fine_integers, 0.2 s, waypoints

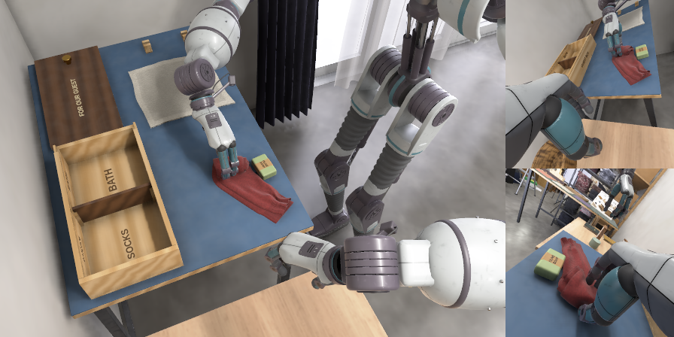R 493 -64 29, 3 22 -97, 16 96 23, 41, tips 21 25 154, 30 87 155, 6 87 154. L 529 343 149, 0 -1 -100, -46 89 0, 52, tips 21 -22 153, 30 -94 154, 6 -94 154. Camera 809 630 1038, -30 -51 -80, -86 50 0
49313,-6385,2864,2527,30949,3543,4073,2122,2545,15368,2986,8666,15484,587,8650,15436,52928,34324,14948,7421,-30473,65,5191,2143,-2193,15310,2965,-9424,15419,608,-9423,15446

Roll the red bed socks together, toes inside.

49280,-6198,2578,2520,30887,4125,3062,2123,3144,15369,2986,8067,15484,587,8149,15436,52978,34340,14963,7422,-30473,64,5220,2154,-2171,15311,2963,-9430,15416,608,-9436,15412
